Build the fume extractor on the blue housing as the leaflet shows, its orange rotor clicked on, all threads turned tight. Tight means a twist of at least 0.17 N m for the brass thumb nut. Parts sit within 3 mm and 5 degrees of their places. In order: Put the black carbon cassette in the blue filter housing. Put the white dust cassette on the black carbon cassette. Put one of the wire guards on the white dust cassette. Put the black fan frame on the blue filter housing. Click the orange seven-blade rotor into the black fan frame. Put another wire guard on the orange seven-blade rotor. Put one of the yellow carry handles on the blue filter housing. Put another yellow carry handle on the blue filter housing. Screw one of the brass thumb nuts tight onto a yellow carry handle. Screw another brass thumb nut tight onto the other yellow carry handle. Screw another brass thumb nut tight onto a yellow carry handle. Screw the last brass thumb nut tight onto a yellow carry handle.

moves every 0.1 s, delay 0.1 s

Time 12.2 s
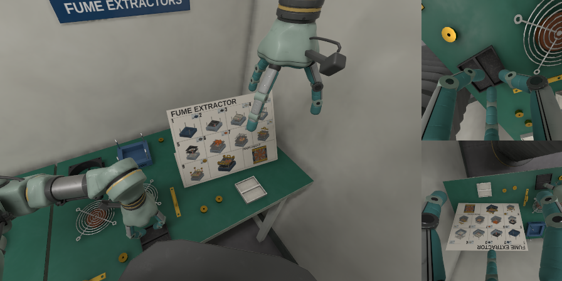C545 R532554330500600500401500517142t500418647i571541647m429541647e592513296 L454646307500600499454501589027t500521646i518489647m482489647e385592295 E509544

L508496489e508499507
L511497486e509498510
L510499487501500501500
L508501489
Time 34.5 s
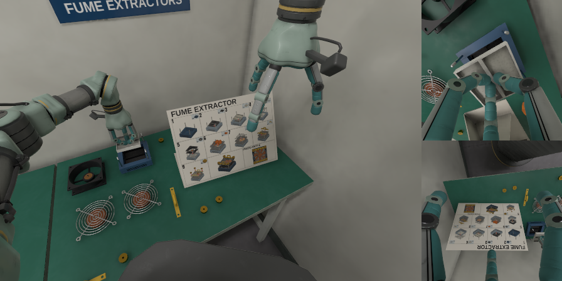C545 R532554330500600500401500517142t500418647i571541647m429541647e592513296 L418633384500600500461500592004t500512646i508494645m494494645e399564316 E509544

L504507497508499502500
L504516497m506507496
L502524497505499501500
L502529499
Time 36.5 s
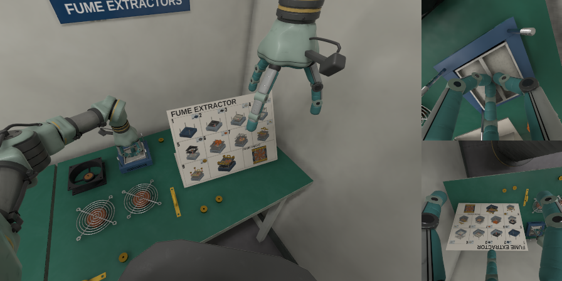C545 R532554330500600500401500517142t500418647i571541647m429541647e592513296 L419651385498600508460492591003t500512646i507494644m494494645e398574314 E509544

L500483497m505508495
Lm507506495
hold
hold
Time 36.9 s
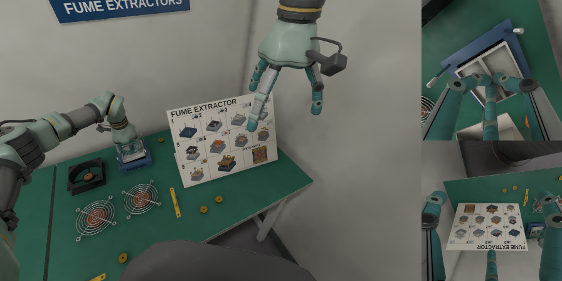C545 R532554330500600500401500517142t500418647i571541647m429541647e592513296 L419646384498600508460492591003t500512646i507494644m494494645e397572314 E509544

hold
hold
hold
hold
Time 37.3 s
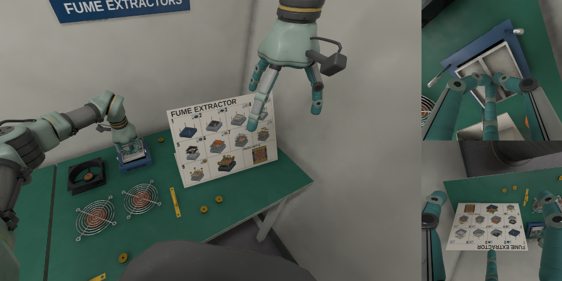C545 R532554330500600500401500517142t500418647i571541647m429541647e592513296 L419646384498600508460492591003t500512646i507494644m494494645e397572314 E509544

L502497498
L503497498
hold
hold
hold
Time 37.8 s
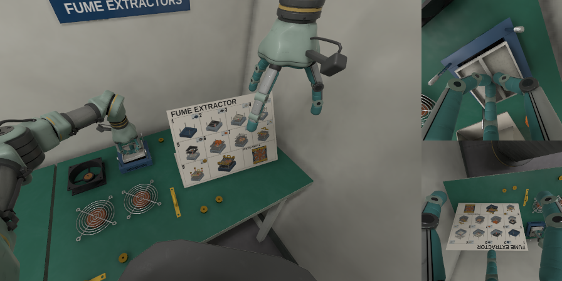C545 R532554330500600500401500517142t500418647i571541647m429541647e592513296 L419646384498600508460492591003t500512646i507494644m494494645e397572314 E509544

L500501499497500504500
L500503500495499508500
L500504500495499508500
L501502500
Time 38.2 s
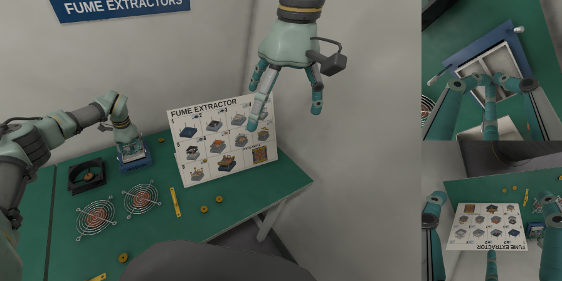C545 R532554330500600500401500517142t500418647i571541647m429541647e592513296 L419647384492600504460494591003t500512646i507494644m494494645e401572317 E509544

L500503499
L500504498500500501500
L500507498
L501508498
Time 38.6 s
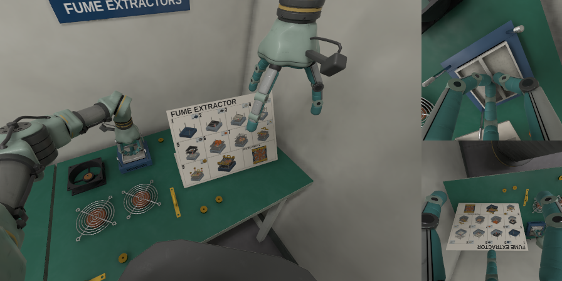C545 R532554330500600500401500517142t500418647i571541647m429541647e592513296 L418649384490599503460494591003t500512646i507494644m494494645e403573317 E509544

L502509498
L502507499
L501504499
L501501498
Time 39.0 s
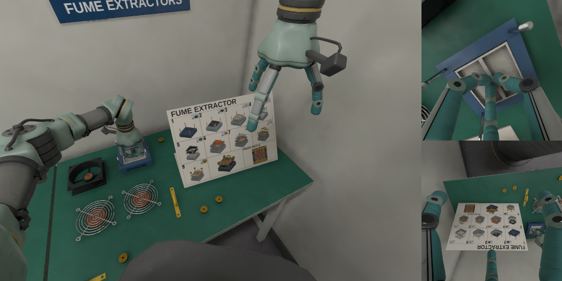C545 R532554330500600500401500517142t500418647i571541647m429541647e592513296 L419653384490599503460494591003t500512646i507494644m494494645e404575317 E509544

hold
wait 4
L500498499t500496498i497502498m503504498
L500496499t500501500i499500500m501500500
L500492499t500502500i501499500m499499500
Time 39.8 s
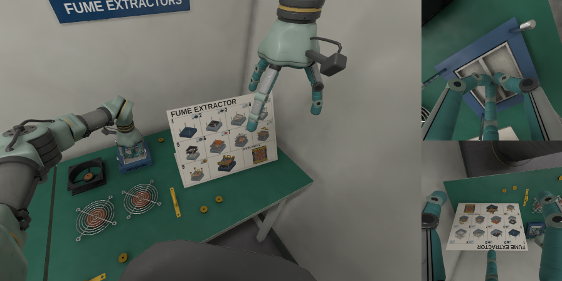C545 R532554330500600500401500517142t500418647i571541647m429541647e592513296 L419653384490599503460493591004t500512646i507494644m494494645e404575317 E509544

L501487498t500502500i503499500m498499500
L501479498t500503500i504498500m496498500
L501471498t500507500i507497501m492496501
L501464499t500506500i507497502m491497501
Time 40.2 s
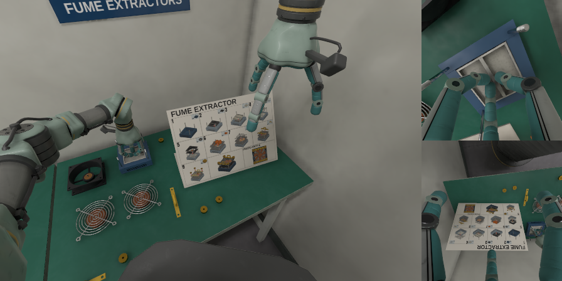C545 R532554330500600500401500517142t500418647i571541647m429541647e592513296 L419649384490599503460493591010t500515647i510493645m491492645e402572317 E509544

L501460498i506498502
L501463499i504499501m495499501
L501470499
L501482499i502499500
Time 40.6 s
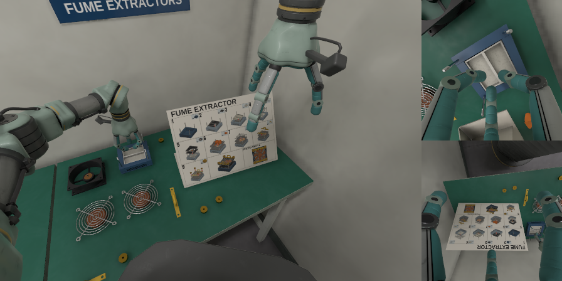C545 R532554330500600500401500517142t500418647i571541647m429541647e592513296 L419637384490599503460493591024t500521647i516490646m483490646e400565317 E509544

L500491498
hold
hold
hold
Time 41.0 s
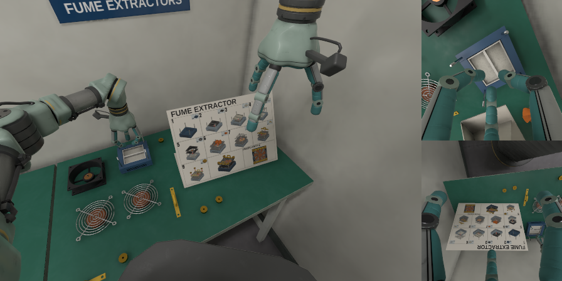C545 R532554330500600500401500517142t500418647i571541647m429541647e592513296 L419634384490599503460494591025t500521647i518490646m483490647e399564317 E509544

L503493495t500504500i503498500m496498500
L505489489t500513500i511494500m489494500
L510486477500499499500t500520500i518490500m482490500
L514488464500499498500t500525500i523487500m477487500
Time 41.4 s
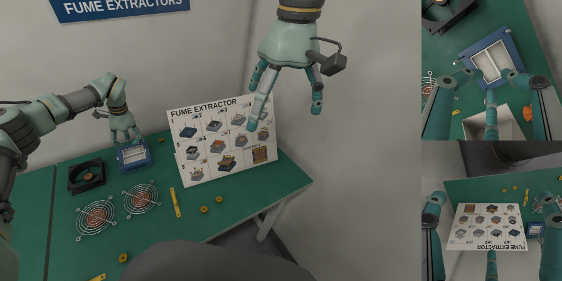C545 R532554330500600500401500517142t500418647i571541647m429541647e592513296 L420631381490599503459494591045t500532647i526485646m474485647e397563315 E509544

L519491451500499497500t500527500i524486500m475486500
L523495441499498496500t500527500i525486500m475486500
L525499436498498496500t500524500i523487500m477487500
L525504435498498496500t500517499m484491499
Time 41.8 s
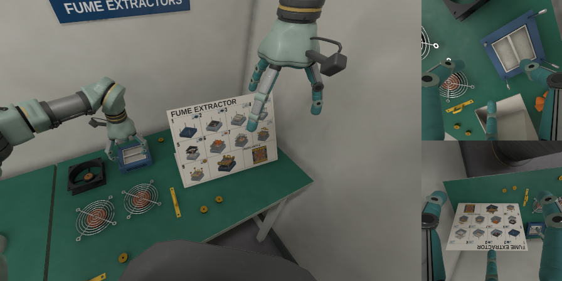C545 R532554330500600500401500517142t500418647i571541647m429541647e592513296 L427630364494600502457495590111t500564647i555469647m445469648e387563307 E509544

L525509435499498496500
L525515437499498496500m497498499
L522521444499498496500t500501500
L518524454498499496500
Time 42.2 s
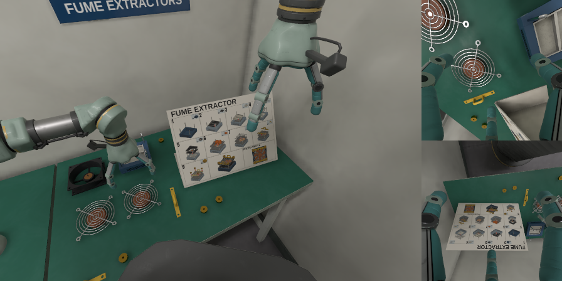C545 R532554330500600500401500517142t500418647i571541647m429541647e592513296 L435634343498600502455498589129t500573646i563464647m437464647e380566300 E509544

L513524469
L508521482
L504514491
hold
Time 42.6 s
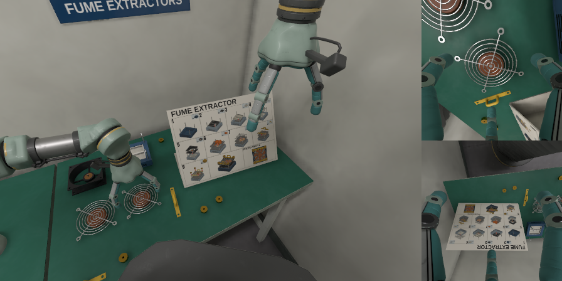C545 R532554330500600500401500517142t500418647i571541647m429541647e592513296 L438642335500600500455500589130t500573647i563464647m437464647e380571298 E509544

hold
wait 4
L501499500
hold
L501499500
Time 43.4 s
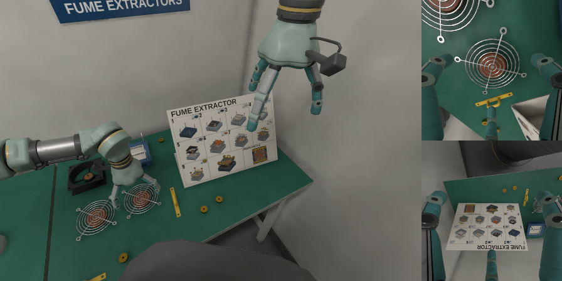C545 R532554330500600500401500517142t500418647i571541647m429541647e592513296 L438643335500600500455500589130t500573647i563464647m437464647e380571298 E509544

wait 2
L500508499
L501518499500499500500
L501526499
L501528499
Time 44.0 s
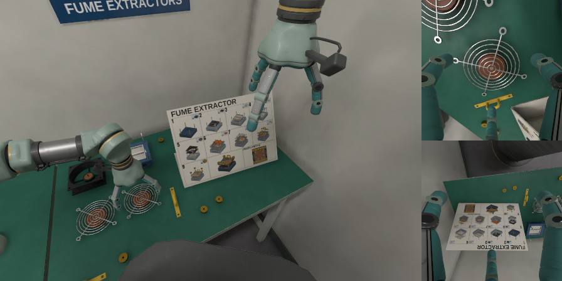C545 R532554330500600500401500517142t500418647i571541647m429541647e592513296 L438647336500600500455500589130t500573647i563464647m437464647e380574298 E509544

L501523499
L501516499
L500508499
hold
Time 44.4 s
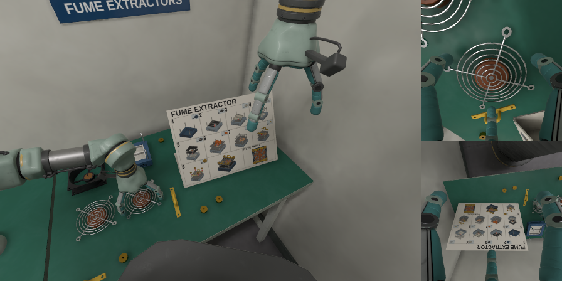C545 R532554330500600500401500517142t500418647i571541647m429541647e592513296 L438655335500600500454501589130t500573647i563464647m437464647e381577298 E509544

hold
hold
L501500499t500495500i497501500m504502500
Lt500494500i496502500
L501500499m504502500
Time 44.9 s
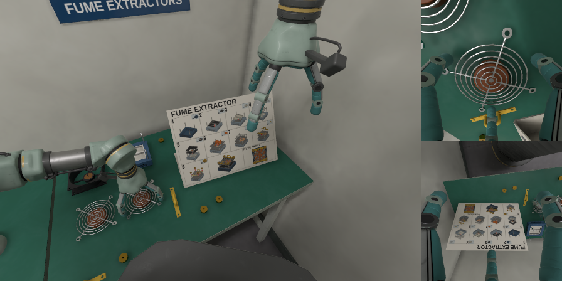C545 R532554330500600500401500517142t500418647i571541647m429541647e592513296 L438655336500600500454500589126t500571647i561465647m439465647e381577298 E509544

Lt500497500i497502500m504502500
L501499498i496502500m504502500
Lt500498500m503502500
Lt500498500
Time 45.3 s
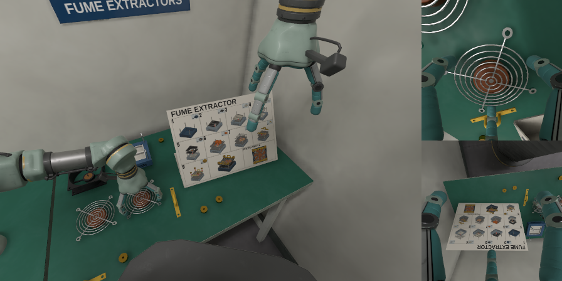C545 R532554330500600500401500517142t500418647i571541647m429541647e592513296 L438656335500600500454500589116t500566647i557467647m443467647e381578298 E509544

Lt500500501i498501501m503502501
Lt500499501i496502501m505503501
Lt500497501i495503501m506503501
L501494499t500497500i495503500
L500489499
L500481499
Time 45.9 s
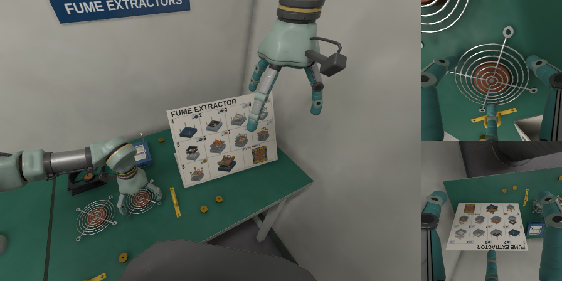C545 R532554330500600500401500517142t500418647i571541647m429541647e592513296 L438655335500600500454500589114t500566647i556468647m444468647e381577298 E509544

L500474500
L499467504
L497462509
L492460521500501500500
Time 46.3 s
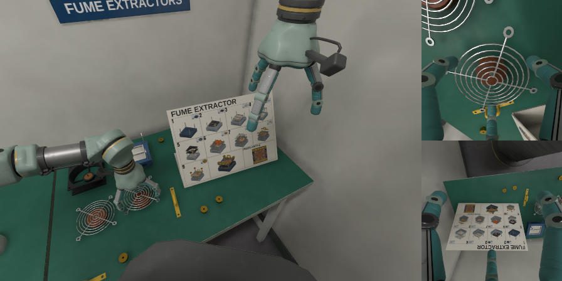C545 R532554330500600500401500517142t500418647i571541647m429541647e592513296 L438647336500600500454500589114t500566647i556468647m444468647e380572298 E509544

L487461534
L482465546500502500500
L480469554500503501500
L478475558
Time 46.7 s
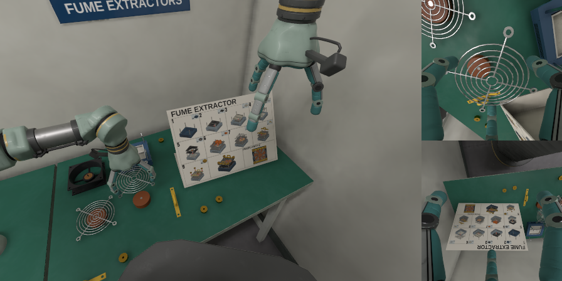C545 R532554330500600500401500517142t500418647i571541647m429541647e592513296 L433635348501600500456500590114t500566647i556468647m444468647e382566302 E509544

L477480560501503500500
L476487561501502500500
L475493560501503500500
L477502555
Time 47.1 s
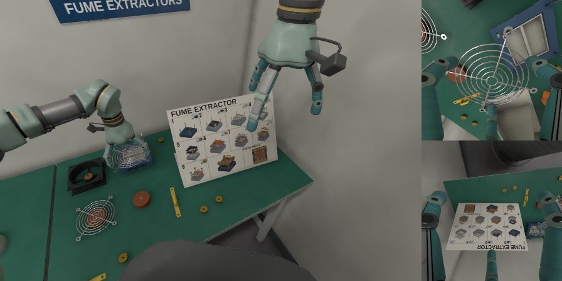C545 R532554330500600500401500517142t500418647i571541647m429541647e592513296 L425629369501600500458501591114t500566647i556468647m444468647e390563310 E509544

L481510546501502501500
L488515532
L493516518
L497512507
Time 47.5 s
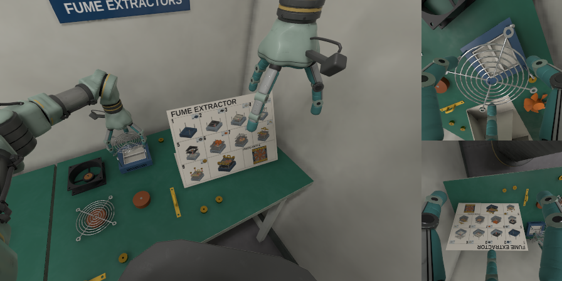C545 R532554330500600500401500517142t500418647i571541647m429541647e592513296 L419632384501600500460501592114t500566647i556468647m444468647e399565317 E509544

hold
hold
hold
hold
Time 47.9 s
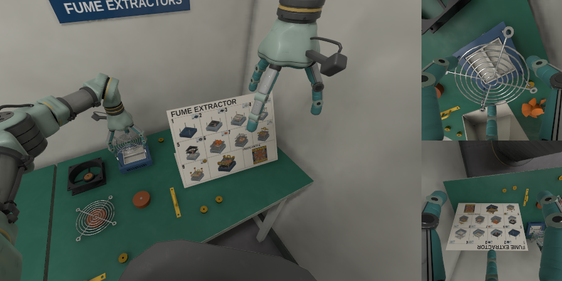C545 R532554330500600500401500517142t500418647i571541647m429541647e592513296 L418635385500600500460500592114t500566647i556468647m444468647e400566317 E509544

hold
L501498498i495501501m505503500
L501499498
L501500497500501499500
L502501497
L502501497
